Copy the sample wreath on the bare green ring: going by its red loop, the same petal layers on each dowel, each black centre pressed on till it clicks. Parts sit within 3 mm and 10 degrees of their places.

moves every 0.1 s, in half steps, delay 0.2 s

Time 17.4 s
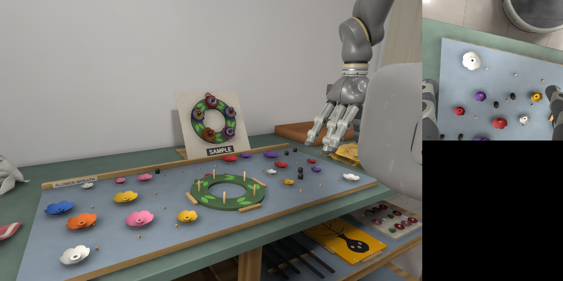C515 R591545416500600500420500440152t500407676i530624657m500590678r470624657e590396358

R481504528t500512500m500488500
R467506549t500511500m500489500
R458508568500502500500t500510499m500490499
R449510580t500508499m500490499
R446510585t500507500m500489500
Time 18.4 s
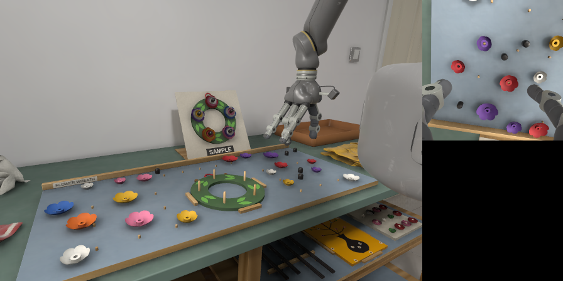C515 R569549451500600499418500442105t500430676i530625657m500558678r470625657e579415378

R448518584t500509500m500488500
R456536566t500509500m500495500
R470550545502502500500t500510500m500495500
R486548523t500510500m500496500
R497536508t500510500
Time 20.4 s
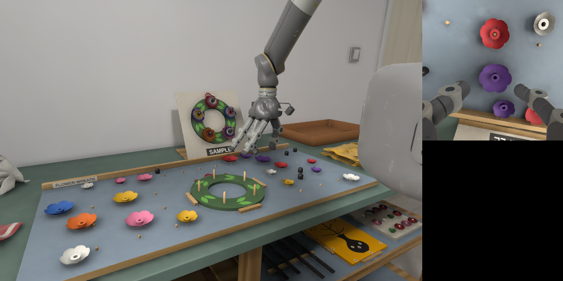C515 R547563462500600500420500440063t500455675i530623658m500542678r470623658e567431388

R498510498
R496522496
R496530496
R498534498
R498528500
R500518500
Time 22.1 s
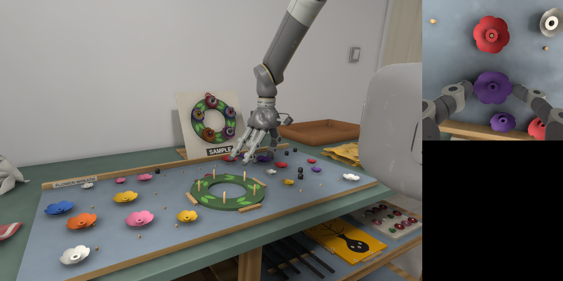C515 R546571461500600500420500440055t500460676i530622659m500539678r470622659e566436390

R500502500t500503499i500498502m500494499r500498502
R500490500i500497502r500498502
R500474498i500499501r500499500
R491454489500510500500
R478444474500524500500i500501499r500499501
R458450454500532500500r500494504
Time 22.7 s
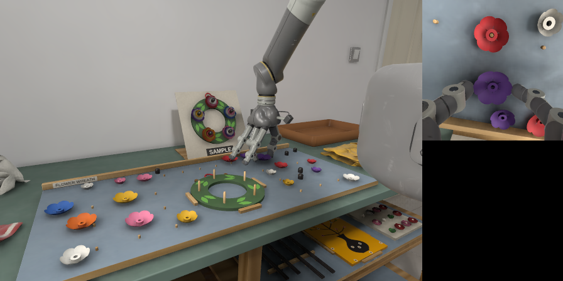C515 R546567461500600500419500441054t500460676i530615665m500538678r470617664e566432388

R440464432498538500500
R425478419498544500500i500498501r500498502
R420488412498548498500i500497502r500498501
R418496408498550498500i500496502r500498501e426462453
R418498408498550500500i500496503r500502498e426466451
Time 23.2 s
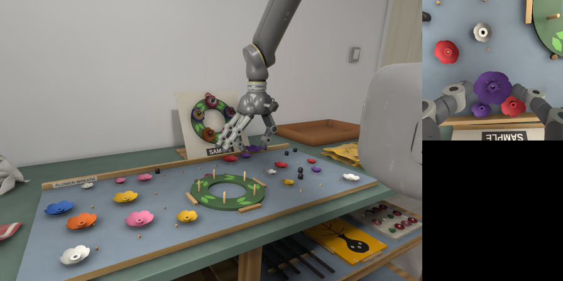C515 R530557444500600500403500474054t500460676i530615665m500538678r470614666e553416377

R418498408498550500500
R420500408498550500500
R420502408498548500500
R420502412500546500500
R429506421500540500500
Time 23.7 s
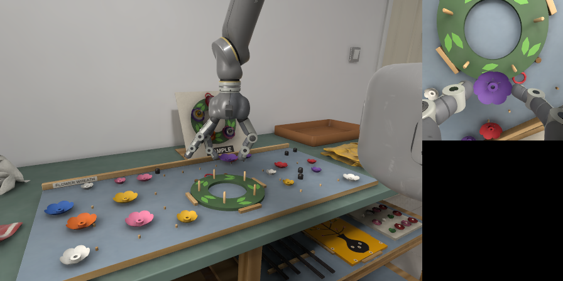C515 R507556418500600500403500523054t500460676i530611668m500538678r470611668e534408363

R442508436500534500500
R463514461498524500500
R482516478498514500500
R495510491
R500504498500502500500
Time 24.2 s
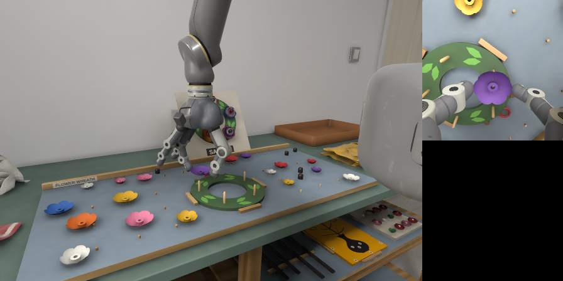C515 R492559401500600500415500553054t500460676i530610668m500538678r470611668e522408354

hold
R498500500
R500500502
R502504502
R502508502
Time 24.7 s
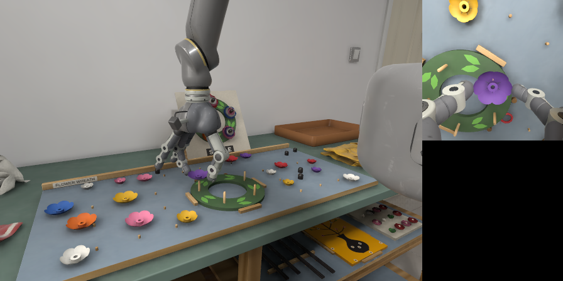C515 R491560400500600500416500555054t500461676i530610668m500538678r470611668e522409354

R502508502
R500506500
R500504500
R500504500
R500506500
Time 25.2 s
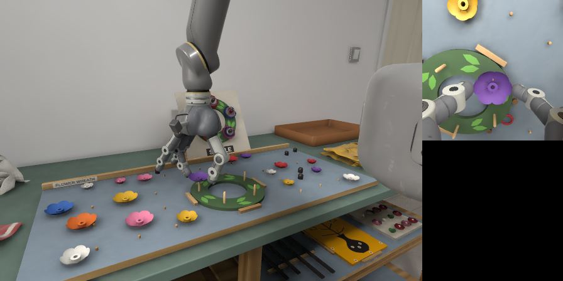C515 R492562400500600500416500555054t500461676i530610668m500538678r470611668e521410355

R500510500
R500516500
R500520500
R500520500
R500518500
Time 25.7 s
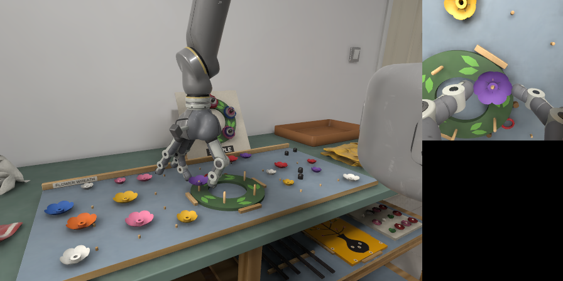C515 R492565400500600499416501555054t500460676i530610668m500538678r470611668e520412357

R500514500
R500510500
hold
hold
hold
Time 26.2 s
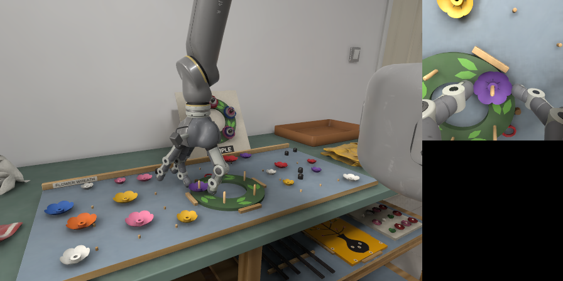C515 R492569400500600500416501555054t500460676i530610668m500538678r470611668e519415358

Rt500502500m500497500r500503498
Rt500499500m500499500r500501500
Rt500498500m500502500
Rt500497500m500503500
Rt500497500m500504500r500498501
Rm500502500r500497502
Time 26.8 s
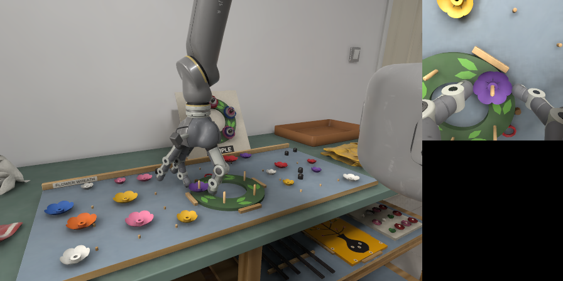C515 R492569400500600500416500555058t500459676i530610668m500540678r470611668e519415358

Rt500498500i500507495r500507495
Ri500510492r500511492
R500492500i500511491r500512491
R500480500i500508493r500508493
R490468497i500505496
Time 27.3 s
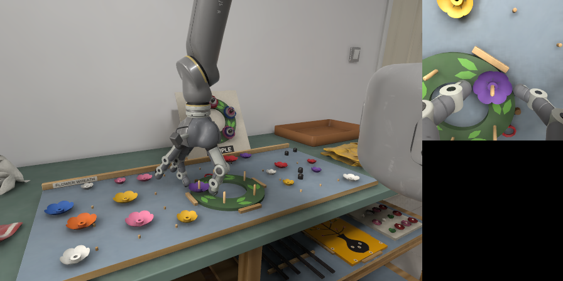C515 R492568401500600500416500555062t500457676i530619662m500541678r470619662e519414358

R469462491500498500500i500503498r500504496
R439466484500496500500r500505496
R412476474500494500500
R396486470500492500500
R388494468500492500500r500501499
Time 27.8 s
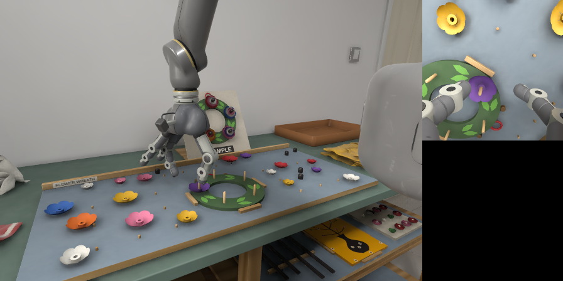C515 R479559397500600500415500552062t500456676i530625657m500541678r470624658e516411351

R386498468500492500500
R388500468500492500500
R388500468500492500500
R386500468502490502500
R386502468502490502500
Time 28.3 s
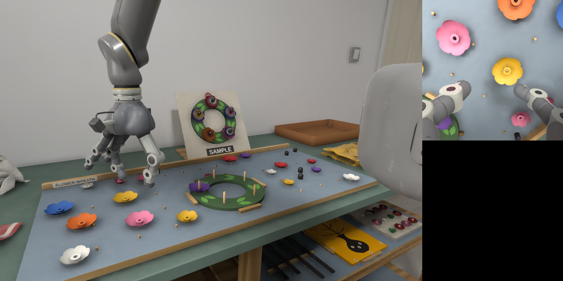C515 R447559388501600500411501545062t500456676i530624657m500541678r470625657e502420344

R388504468500492502500
R396508470500494502500
R410514476500494502500
R435518482500494502500
R467522491
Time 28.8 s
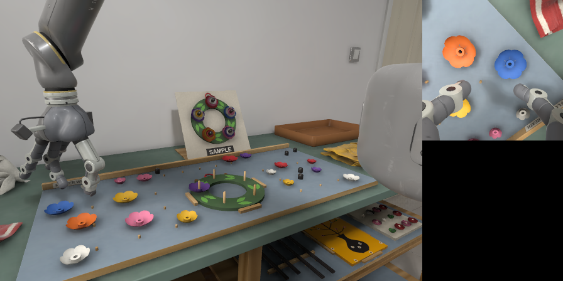C515 R418560379501600500408501539062t500456676i530624657m500541678r470625657e489437338

R488518497
R498508500
R498500500
R500500500
hold
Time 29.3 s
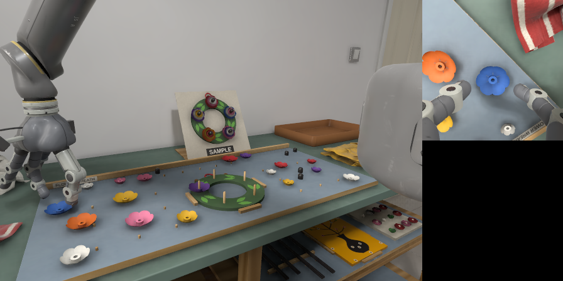C515 R413564378500600500407500537062t500456676i530624657m500541678r470625657e487443338

R500508502500498500500
R500522502
R502532502500498500500
R502532500
R500520500
R500508500
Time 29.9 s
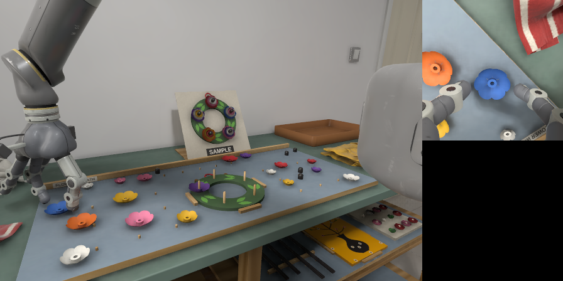C515 R413569378500600500407500536062t500456676i530624657m500541678r470625657e486447339

Rm500501500
hold
Rm500502500
Rt500505500m500496500
R500502500
Rt500505500
Rt500505500m500495500
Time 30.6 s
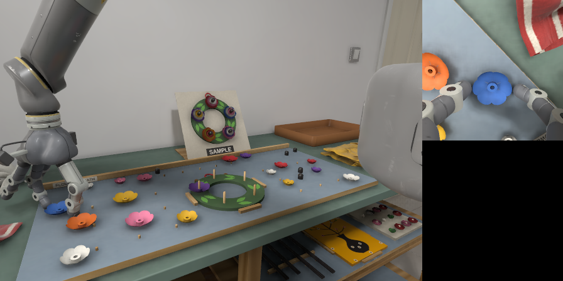C515 R413571378500600500407500536057t500458676i530624657m500539678r470625657e486448339

Rt500501500m500498500
Rt500502499i500497502m500495499r500496504
R500496500i500495504r500494505
R500482500t500503499i500495504r500493506
R506462503500502500500i500492506r500495504
R520448506500506500500i500492506r500495504e511452489
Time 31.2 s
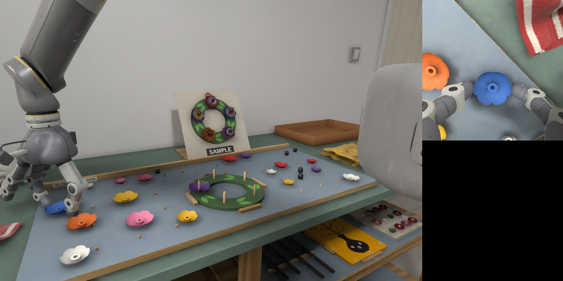C515 R413569378500600500407500536054t500460676i530620661m500538678r470620661e486447339

R541446514500514500500
R566456522500520500500t500503500i500496503r500496503
R591470532500526498500
R605482536500530498500
R611492536498534500500
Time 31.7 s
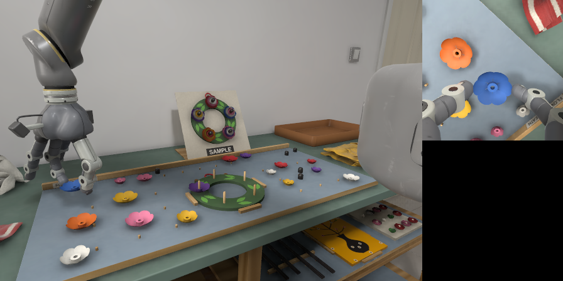C515 R428557383499600500413499550054t500460676i530612667m500538678r470614666e493429338

R611498538498536500500
R613500538500538498500
R611500538500538498500
R611500538498540498500
R613500538498540498500
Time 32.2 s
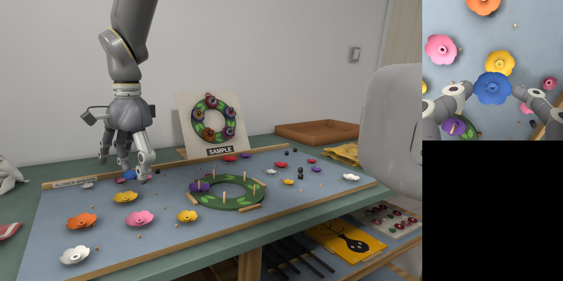C515 R459556394499600501436499577054t500460676i530611668m500538678r470613666e505416343

R613500538500540500500
R611498536500540500500
R613498538498538498500
R611500540498536498500
R611502538500536498500
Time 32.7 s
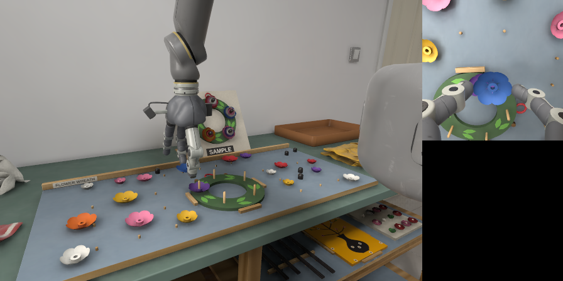C515 R493556406500600500474500596054t500460676i530611668m500538678r470613666e517409350

R611502536500534498500
R601504533500528500500
R586506530500524500500
R560510522500520498500
R535516511500512498500
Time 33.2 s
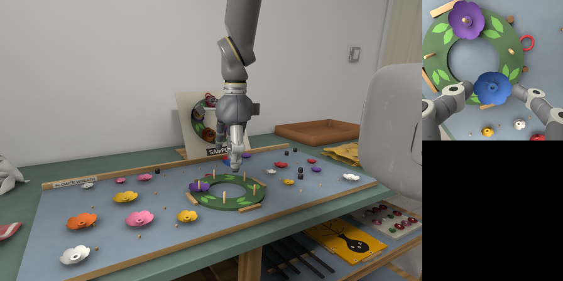C515 R521557415500600500502500600054t500460676i530611668m500538678r470613666e528407358

R514514505
R504506502
hold
R500500498
hold
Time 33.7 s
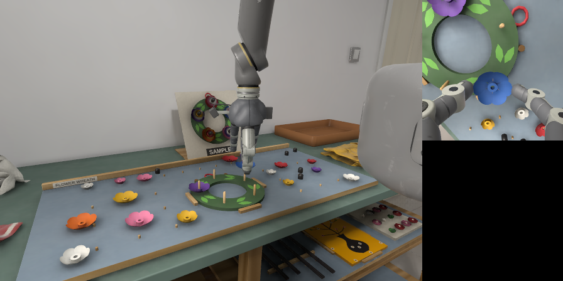C515 R524560416500600500505500600054t500460676i530611668m500538678r470613666e529409361

R500502500
R498506500
R498510500
R498508500
R500506500
R500504500
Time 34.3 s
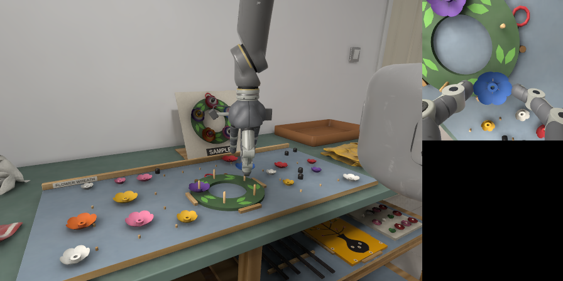C515 R524561416501600500505500600054t500460676i530611668m500538678r470613666e529410361

R500506500
R500508500
R500512500
R500518500
R500520500500502502500
